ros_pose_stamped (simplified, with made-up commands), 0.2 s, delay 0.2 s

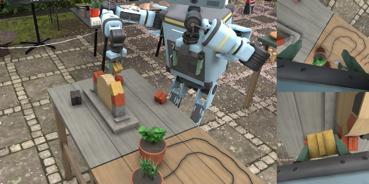R 453 -230 1033, -1 -9 -100, 99 -11 0, 55. L 458 224 1219, 0 0 -100, 0 100 0, 110. Base. Camera 1400 751 1771, -64 -54 -55, -66 75 3
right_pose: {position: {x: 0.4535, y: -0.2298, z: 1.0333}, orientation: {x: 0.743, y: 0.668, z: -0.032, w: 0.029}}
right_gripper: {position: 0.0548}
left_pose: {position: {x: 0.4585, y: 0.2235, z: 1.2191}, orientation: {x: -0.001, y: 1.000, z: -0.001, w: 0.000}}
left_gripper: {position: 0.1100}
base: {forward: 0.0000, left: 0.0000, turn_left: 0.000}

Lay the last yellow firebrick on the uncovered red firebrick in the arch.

right_pose: {position: {x: 0.5133, y: -0.2746, z: 1.0555}, orientation: {x: 0.796, y: 0.597, z: -0.082, w: 0.063}}
right_gripper: {position: 0.0448}
left_pose: {position: {x: 0.4585, y: 0.2236, z: 1.2190}, orientation: {x: -0.001, y: 1.000, z: -0.001, w: 0.000}}
